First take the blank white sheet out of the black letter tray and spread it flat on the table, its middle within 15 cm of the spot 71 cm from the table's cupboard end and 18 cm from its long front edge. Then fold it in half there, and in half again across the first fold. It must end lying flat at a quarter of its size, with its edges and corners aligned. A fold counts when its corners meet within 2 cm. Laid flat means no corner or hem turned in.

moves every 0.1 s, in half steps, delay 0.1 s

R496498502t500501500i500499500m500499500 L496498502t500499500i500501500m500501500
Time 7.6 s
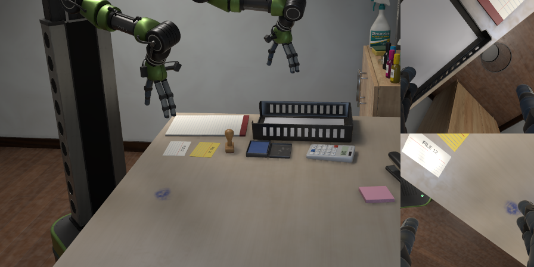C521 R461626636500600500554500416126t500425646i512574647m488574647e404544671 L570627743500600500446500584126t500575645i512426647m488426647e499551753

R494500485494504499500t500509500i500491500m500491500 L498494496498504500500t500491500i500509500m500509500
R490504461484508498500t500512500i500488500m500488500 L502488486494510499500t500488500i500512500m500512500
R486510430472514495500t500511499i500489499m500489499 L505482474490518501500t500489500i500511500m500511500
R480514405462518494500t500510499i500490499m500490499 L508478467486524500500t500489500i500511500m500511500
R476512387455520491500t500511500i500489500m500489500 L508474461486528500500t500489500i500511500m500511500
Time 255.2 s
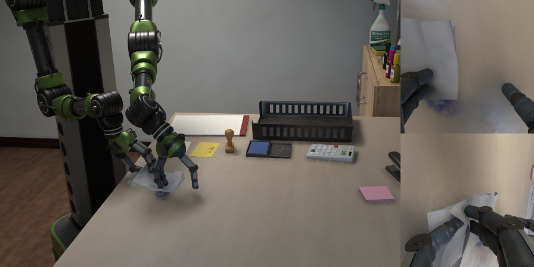C521 R451671620571566476564425484000t500492646i512505647m488505648e365634694 L475672595512599494588486455091t500555646i512449647m488444647e448590688

Lm500507501
L502502504i500503500
R498500502500500502500 L502504504i500501500m500508500
R496502500 L502506504
R494504497502498502500 Li500500501
R492504497502498502500 Li500499500m500508501
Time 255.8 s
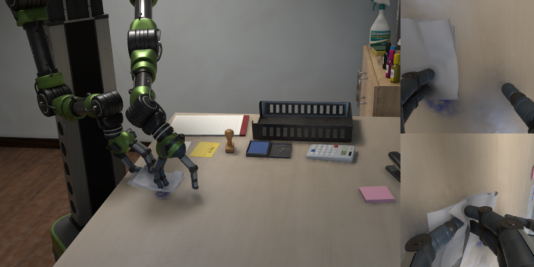C521 R451671620571566476565425484000t500492646i512505647m488505648e365634694 L475672595512599494588486455091t500555646i512450646m488444646e448588687

R492504495502496502500 Li500498500m500509501
R491504495
R491504495500496502500 Li500498501m500509502
R492504497 Li500497501
R496502500500498502500
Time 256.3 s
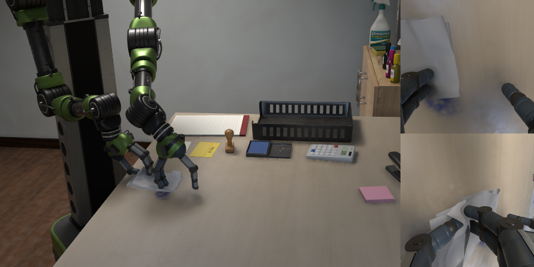C521 R449672618571567478566426485000t500492646i512504647m488505648e365634693 L475672595512599494588486455090t500555646i512449647m488446646e448586686

Li500496500
hold
L501506508i500495500
hold
hold
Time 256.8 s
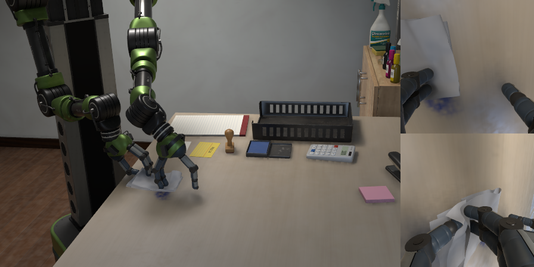C521 R449672618570568479566427486000t500492646i512504647m488505648e366634692 L475672595512599494588486455091t500555646i512448647m488446647e448586686

Li500494499
L501504508
L501496506
L501486506i500495499
R500498502 L501470506m500507500
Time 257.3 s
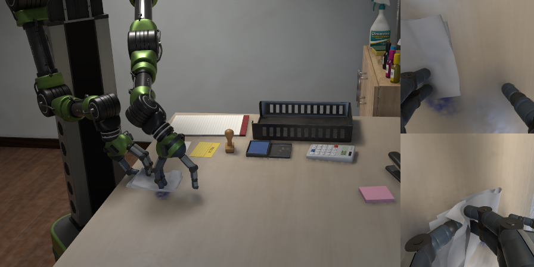C521 R449672618570568479566427486000t500492646i512504647m488505648e366634692 L475672595512599494588486455092t500555646i512444646m488447647e448589688

L501458506i500501500
L501464506i500503501m500504500
Li500504501m500503500
L500490504m500502500
L500494502
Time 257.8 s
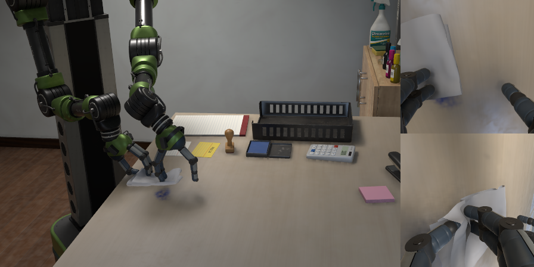C521 R449672618570568479566426486000t500492646i512504647m488505648e365634692 L475667596513599493588485455091t500555646i512445647m488449647e447596692

Lm500501500
Lm500501500
Lm500501500
Lm500499500
Lm500497500
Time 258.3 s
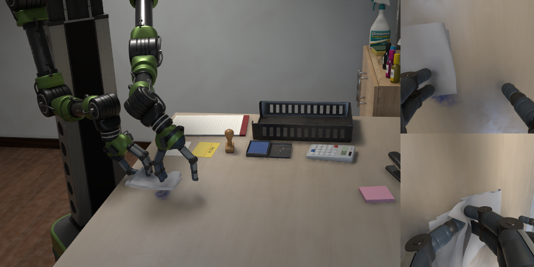C521 R449672618570568479566427486000t500492646i512504647m488505648e365634692 L475666596514599493588485456090t500555646i512446647m488449647e447596692

hold
R501498508 L498498504500498500500t500493500i500507500m500504500
R504498521 L493498505500496502500i500504500m500503500
R506496533 L487498509500494504500t500496500m500503500
R508496537 L481498512499492506500t500498500i500502500
R507496531 L474498513499488508500t500495500i500504500m500504500
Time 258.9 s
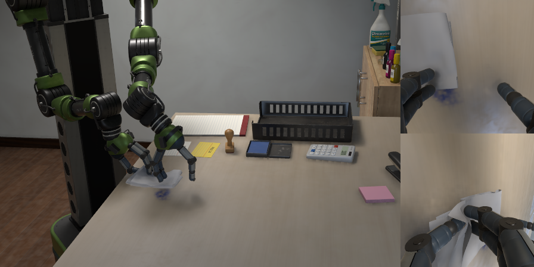C521 R450672622570568479566427486000t500492646i512504647m488505648e365634694 L474666596512599493590486458082t500549646i512450647m488450647e447596692

L470500515499486508500i500504500
L466500516501484510500i500504500m500504500
L464500518501482512500t500499500i500500499m500500499
L464500518501482512500t500493500i500505500m500505500
L466498518501482512500t500499500i500502500m500502500
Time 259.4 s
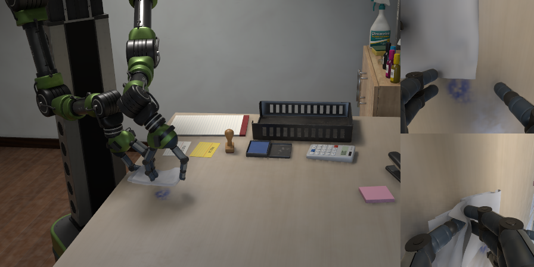C521 R450672624570568479566427486000t500492646i512504647m488505648e364635696 L467667599506600494595493468073t500544646i512454646m488454647e445597693

L470498517501484510500t500497500i500504500m500504500
L474498513501488508500t500503500i500501500m500501500
L479498512501490506500
L483498510499492506500
L489498507
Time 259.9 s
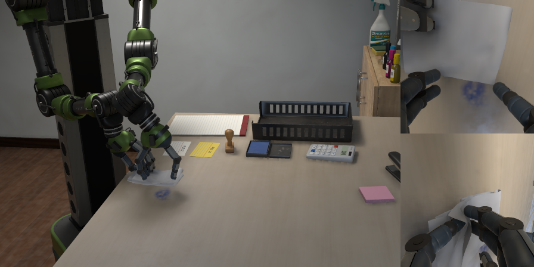C521 R450672624570568479566427486000t500492646i512504647m488505648e364635696 L461667601500600495598499478069t500543646i512457647m488457647e443598694

L493498505
L498498504
hold
hold
L500510500500502502500
L498522498502502504500
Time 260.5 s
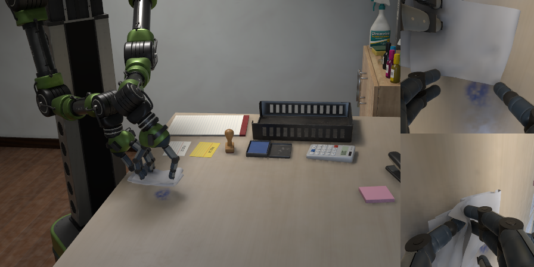C521 R450672624570568479566427486000t500492646i512504647m488505648e364635696 L459667602499600495598500480069t500544646i512457647m488457647e443599694

L498530498
L498530500
L500526502
L500518504
L500514504
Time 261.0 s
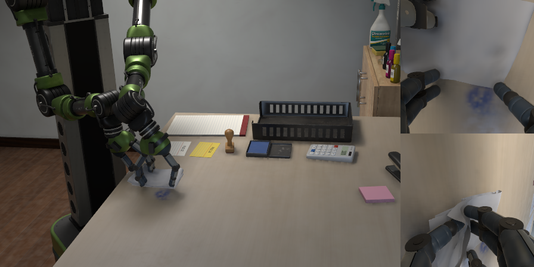C521 R450672624570568479566427486000t500492646i512504647m488505648e364635696 L459672601497600496598502479070t500544646i512457646m488457647e443595691

hold
hold
hold
L500504504498500498500i500501501
hold
